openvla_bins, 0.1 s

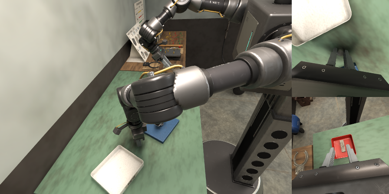R 146 -208 992, 68 65 34, -21 62 -76, 36. L -36 215 739, 7 78 62, -26 -58 77, 22. Camera 640, -7 -78 -62

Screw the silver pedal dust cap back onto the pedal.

128 128 128 128 128 128 84 128 126 126 128 124 125 0
